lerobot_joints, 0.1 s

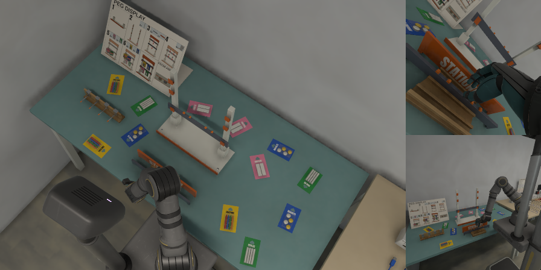R joints -43 38 24 131 76 -55 -23, 301 279 841, 16 0 -99, 99 -1 16, 17, tips 13 24 105, 20 54 106, 5 54 105. Torso joints 586. Base. Camera -93 -154 2453, 37 23 -90, 59 -81 4
{"j1.pos": -43.3, "j2.pos": 38.0, "j3.pos": 24.3, "j4.pos": 130.9, "j5.pos": 76.2, "j6.pos": -55.2, "j7.pos": -23.0, "grip.pos": 22, "thumb_x.pos": 12.8, "thumb_y.pos": 24.2, "thumb_z.pos": 104.7, "index_x.pos": 20.0, "index_y.pos": 54.0, "index_z.pos": 105.6, "middle_x.pos": 5.2, "middle_y.pos": 54.3, "middle_z.pos": 105.2, "t1.pos": 585.8, "forward.pos": 0.0, "left.pos": 0.0, "turn_left.pos": 0.0}

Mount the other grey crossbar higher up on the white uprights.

{"j1.pos": -44.5, "j2.pos": 42.1, "j3.pos": 23.0, "j4.pos": 129.2, "j5.pos": 73.5, "j6.pos": -56.7, "j7.pos": -20.3, "grip.pos": 22, "thumb_x.pos": 13.0, "thumb_y.pos": 23.9, "thumb_z.pos": 104.8, "index_x.pos": 20.0, "index_y.pos": 53.9, "index_z.pos": 105.6, "middle_x.pos": 5.2, "middle_y.pos": 54.2, "middle_z.pos": 105.3, "t1.pos": 585.8, "forward.pos": 0.1, "left.pos": 0.1, "turn_left.pos": 0.0}
